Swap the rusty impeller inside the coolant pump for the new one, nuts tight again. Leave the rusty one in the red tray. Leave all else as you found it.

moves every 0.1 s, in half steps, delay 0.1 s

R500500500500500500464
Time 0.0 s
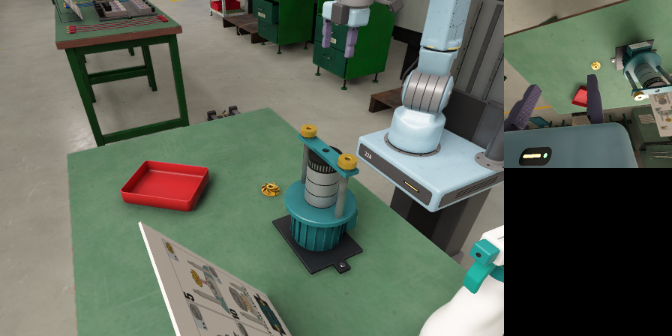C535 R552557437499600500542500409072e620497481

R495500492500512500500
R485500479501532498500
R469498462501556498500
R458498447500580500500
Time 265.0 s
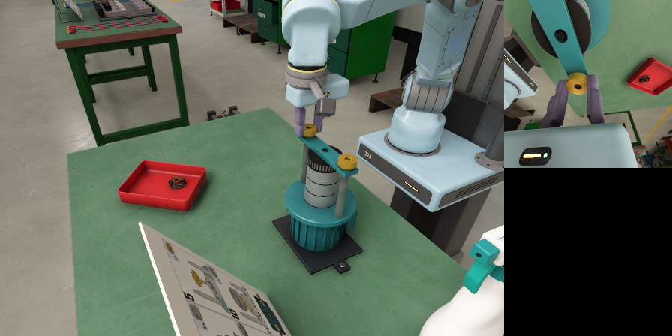C535 R523577390500600500405500470027e596520427

R499500515500614500500
R501500513500612500500
R504500512501612498500
R506500511501614498500
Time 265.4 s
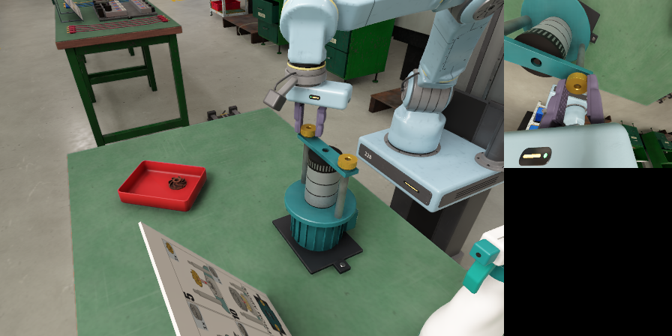C535 R524578393500600500414500552027e600523421

R507500509500616500500e524532456
R508500507502610501500
R507498505502596501500
R506498502500574500510
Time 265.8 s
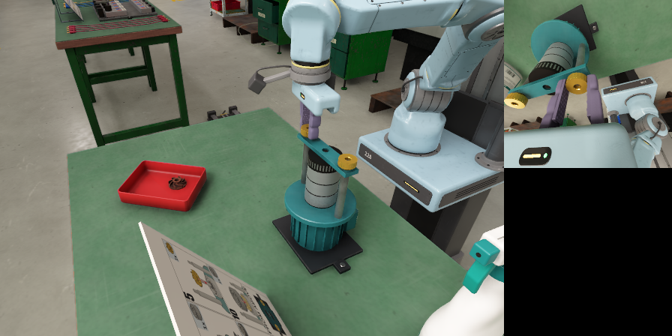C535 R526578394500600500480500598027e605529413

R501498503500542500508
R499500504502506501500
R496502505502468501500
R492502503500434500500
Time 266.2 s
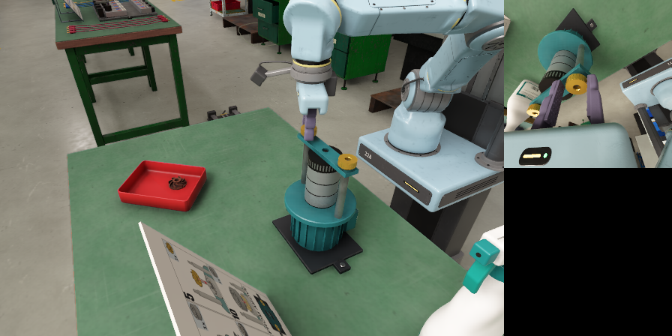C535 R526577395500600500501500600035e606533409

R487502499500408500500
R485500494500390500500
R487500491498386499500
R490500487498384499500
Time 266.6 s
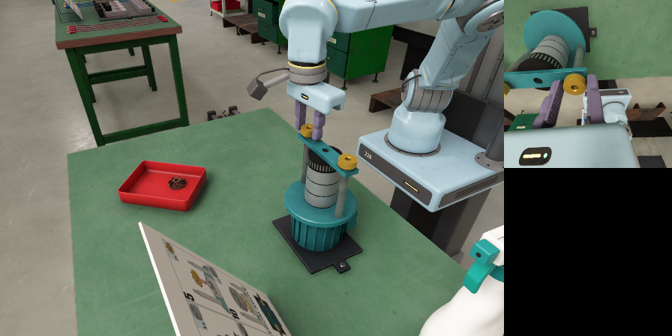C535 R524578394500600500435500576035e603527416

R493498484500384500500
R496498483500386500500
R498500484500386500500
R502500484500386500500
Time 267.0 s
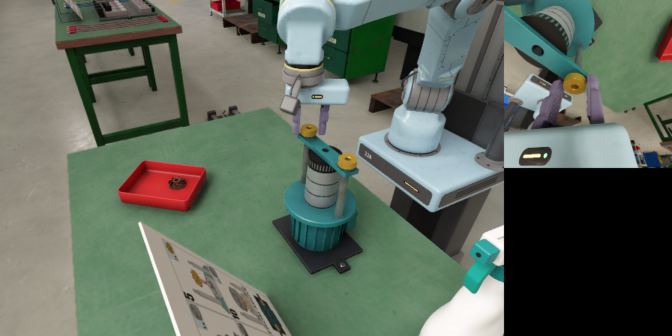C535 R522577391500600500400500500035e597522424

R506500483498382499500
R509500487499384497500
R513500490500384500500e493490519
R514500491500382500500
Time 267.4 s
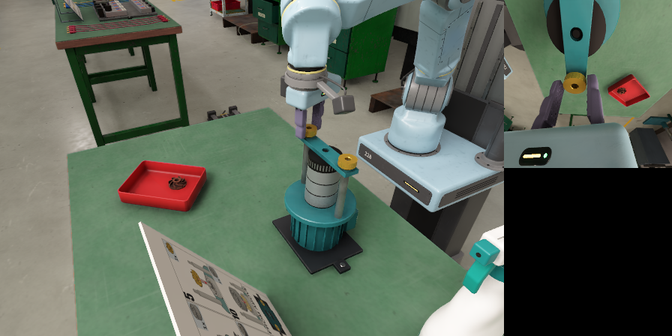C535 R524577388500600500436500423035e593519430

R517500494500386500500
R516502498500384500500
R516500502500384500500
R517500506500384500500
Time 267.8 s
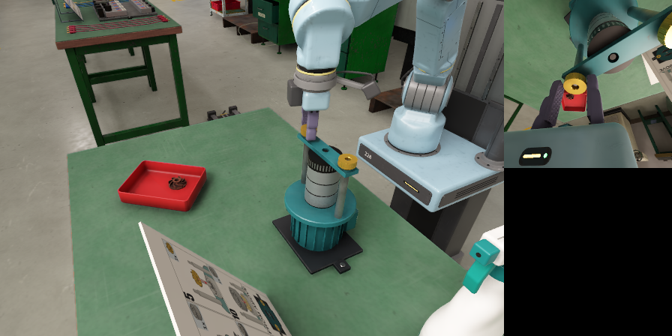C535 R527578387500600500518500402035e592516435

R513500509500388500500
R513498509500390500500
R508500512498390499500
R508500514498392499500
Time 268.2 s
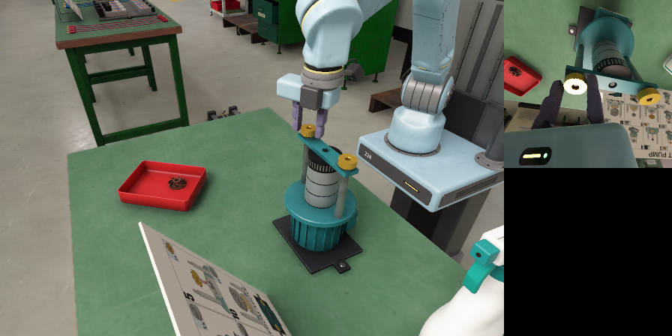C535 R530577389500600500585500448035e591513441

R502500516500396500500
R501498515500396500500
R498500516500394500500e494496517
R494500515500394500500e492496514
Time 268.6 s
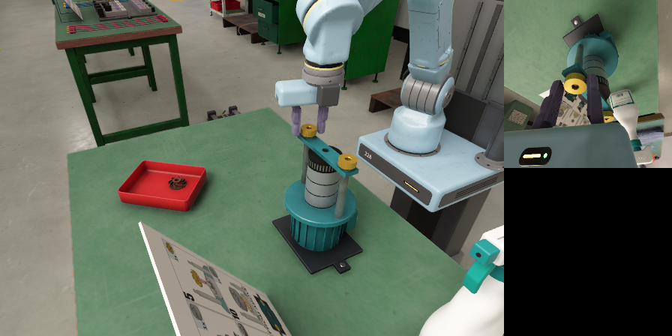C535 R530577392500600500597500524035e589512447

R491500512500396500500
R489500511498398499500
R488500508498402499500
R489500506500412500500
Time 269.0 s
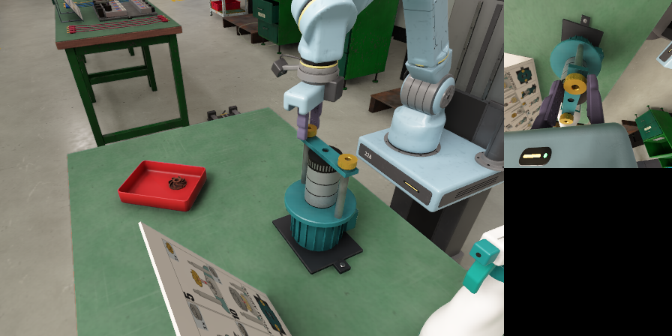C535 R529578395500600500552500585035e586511451

R490500503500428500465
R494500498500458500500
R496500494
hold
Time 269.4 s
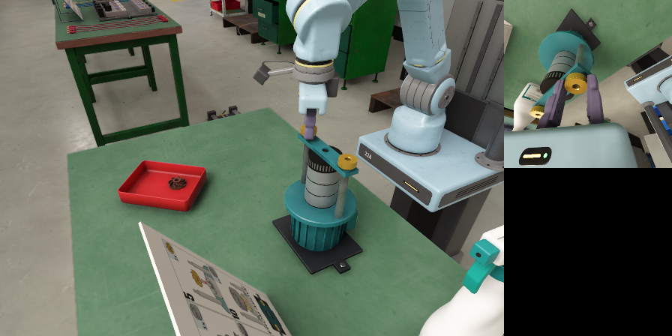C535 R527577394499600500511500599028e583512453

hold
R500500500500500500500
hold
hold
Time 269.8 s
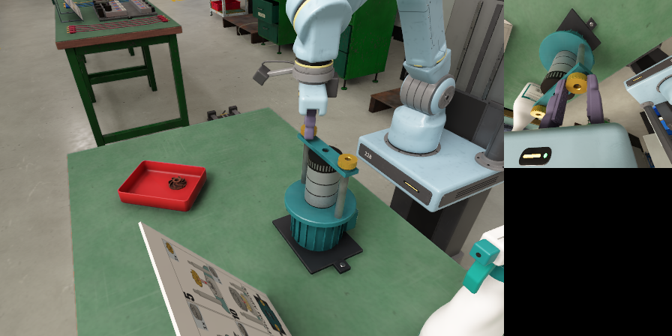C535 R527577394500600500511500599027e583512452

R504500500500532500500
R508498497500566500500
R510498495500586500500
R509498493500594500500
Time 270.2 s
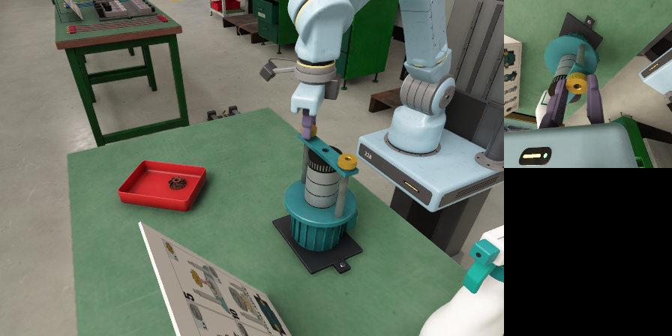C535 R528577394500600500542500591027e584512452

R508498490500600500500
R506498490500604500500
R504498489502604501500
R502498488502606501500
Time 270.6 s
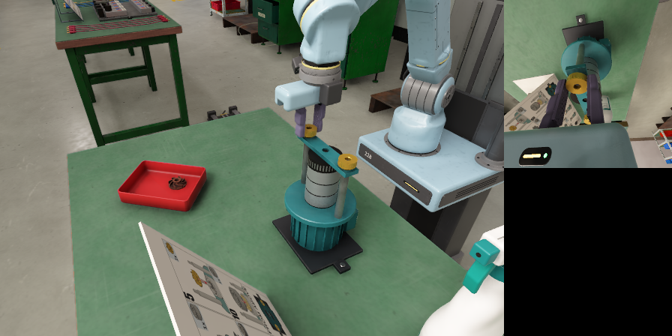C535 R530577392500600500593500538027e587511449

R501498487500606500500
R498498489500604500500e513508473
R496498488500608500500
R494498489500608500500
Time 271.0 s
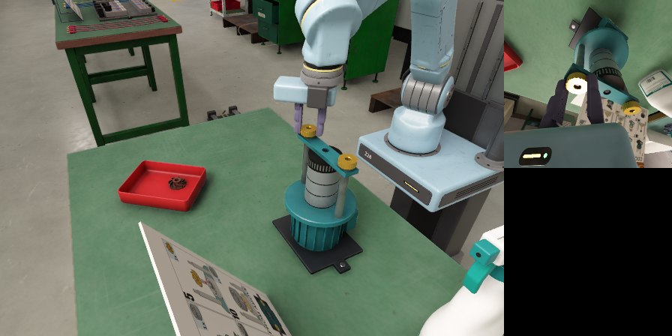C535 R530577390500600500592500461027e590513444

R491498490500610500500
R488498493502612501500
R487498495502610501500
R486498497502614501500
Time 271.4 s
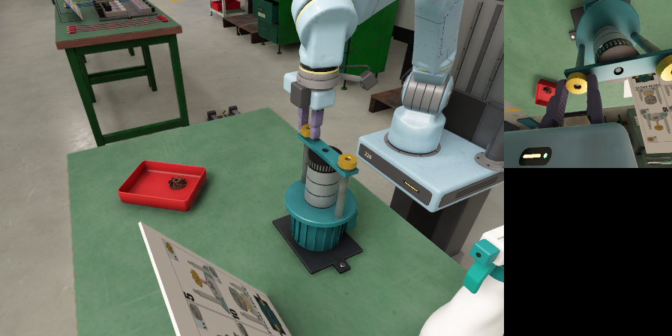C535 R528578388500600500533500406027e591515438

R485498501502616501500
R486498503502616501500e510514469
R487498506502616501500e512514468
R488498508500616500500e511514472
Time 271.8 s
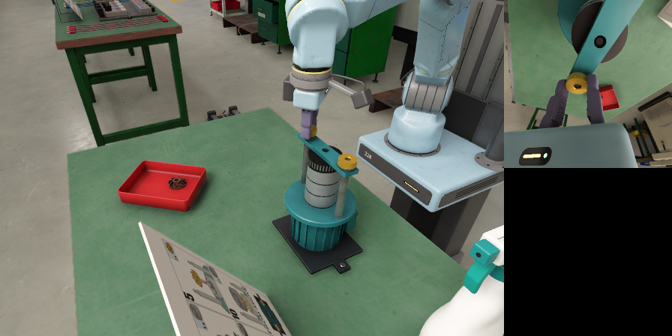C535 R525578388500600500449500414027e593518432

R489498511500616500500
R493498512500618500500
R495498513501616498500
R499498515501618498500
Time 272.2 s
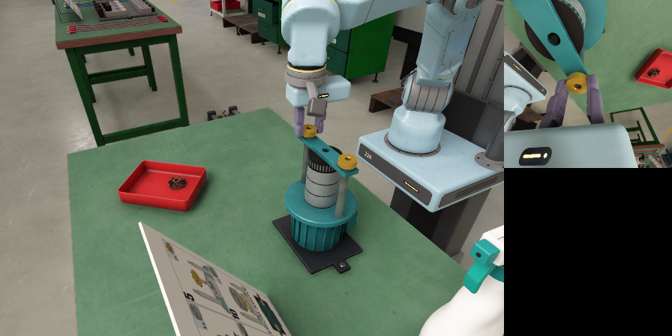C535 R523578390500600500401499483027e596520427

R501498513500620500500
R504498512502618501500
R506498511501616498500e524526460
R507498509500606500500
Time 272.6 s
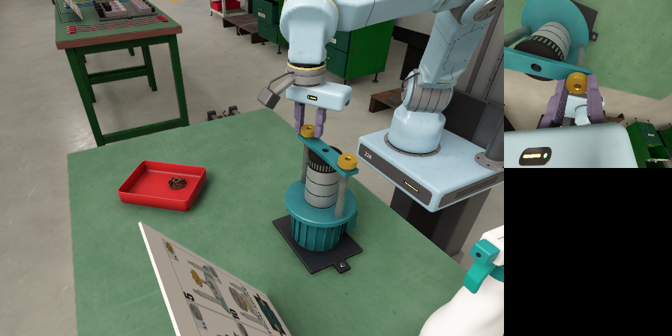C535 R524578393500600500423500564027e600523421

R506498507500588500500
R503498503500556500500
hold
R499498502500506500500
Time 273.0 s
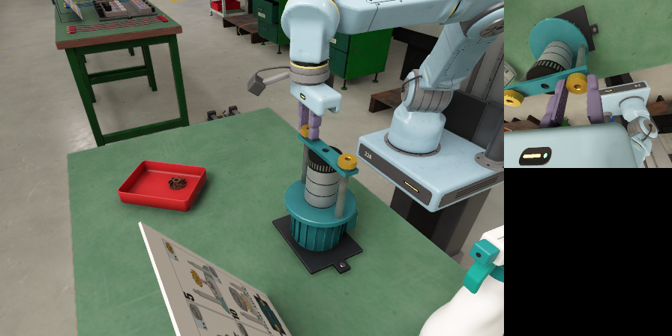C535 R525578394500600500465500594028e604528414

R499498502500504500500
hold
R499498502500504500500
R504498501500520500500
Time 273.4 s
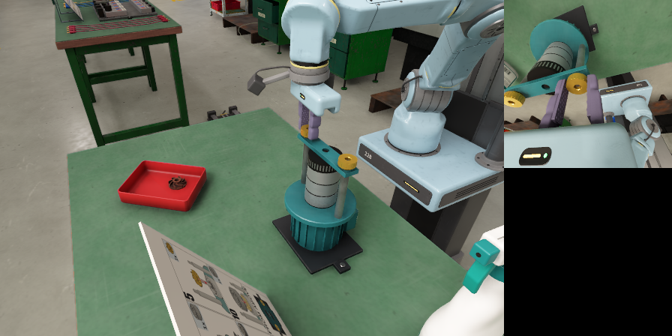C535 R525578394500600500466500594028e604528414

R507498503500542500500
R508498501500554500500
R506498500500556500500
R504498500500538500500
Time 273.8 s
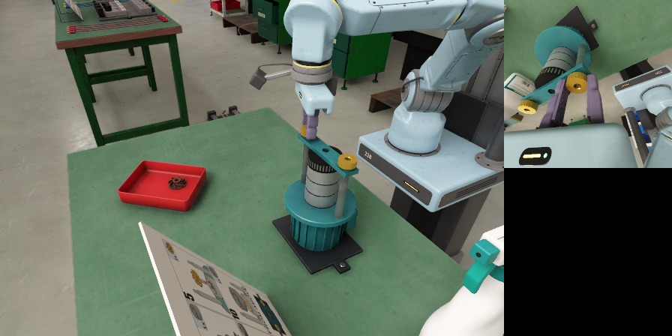C535 R527578394500600500496500600027e606531411

hold
R500500500500506500500
hold
hold
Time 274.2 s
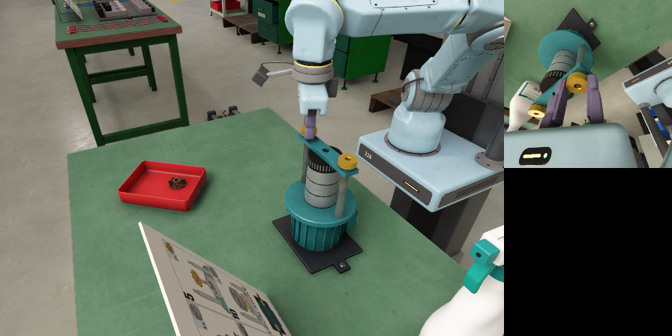C535 R527578394500600500507500600027e607532409

R502498501500522500500
R504498500500544500500e505534470
R505498498500556500500e505556455
R505498498500558500500e501564453
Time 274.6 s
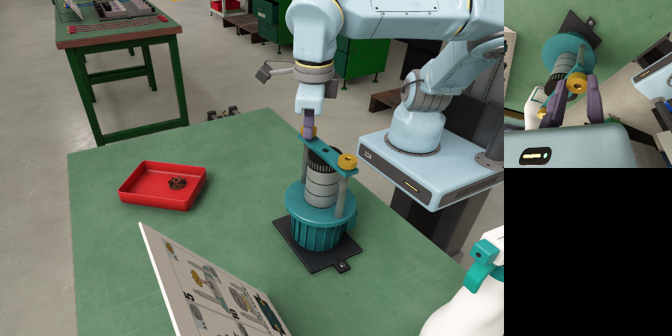C535 R528578394500600500526500596028e607535407

R505498498500540500500
hold
R501500498500504500500
hold
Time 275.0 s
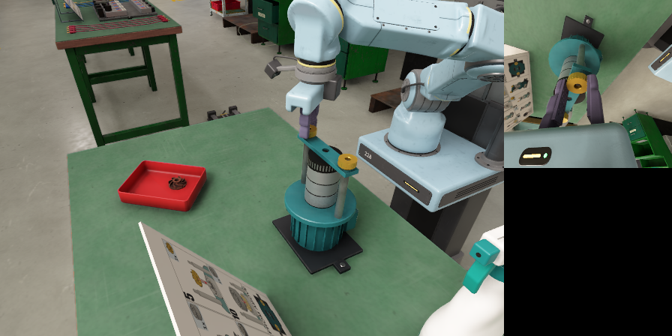C535 R528577394500600500548500588027e608544400

R501500498500500500510
R502500501500500500508e500506496
R502500501500498500500e498512493
R499502504500476500500e497506497
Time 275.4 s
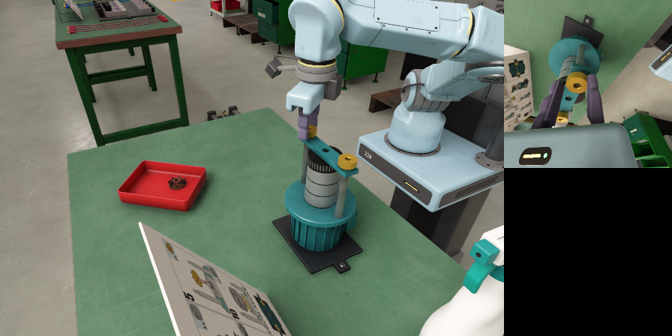C535 R528577394500600500548500588036e608545400

R496504505500448500500
R492502505500424500500
R489502502500408500500
R485500501500400500500e487446544
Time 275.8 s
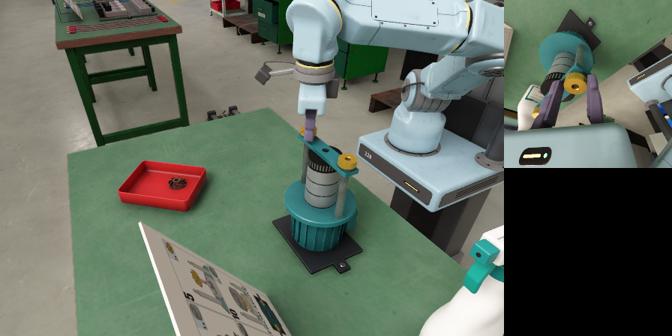C535 R527578395500600500507500600036e607542402

R484500496500396500500
R488498493498396499500
R488500491500396500500
R489500489500396500500
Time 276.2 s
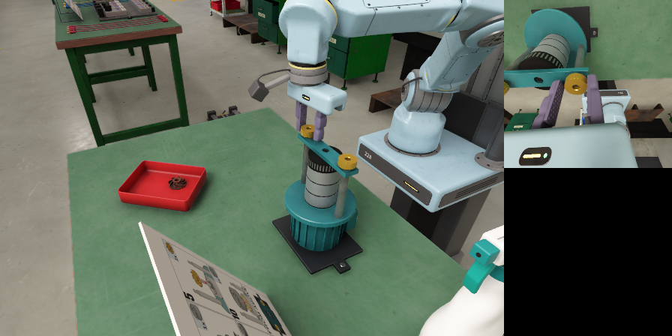C535 R524578394500600500435500576036e604532411

R492500486500396500500
R494498487500408500500
R498498489500424500464
R501500492498450499500
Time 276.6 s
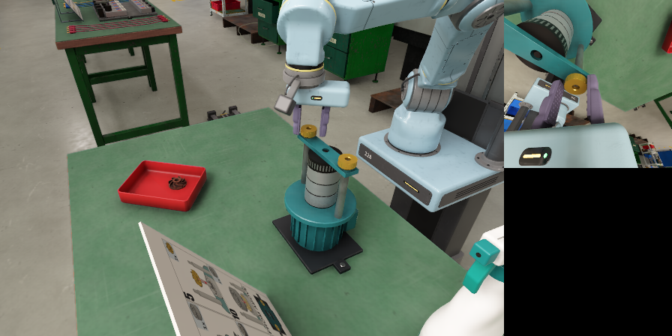C535 R523578391499600500401499513036e600526418

R505500498500480500500
R504500500500496500500
hold
R502500501
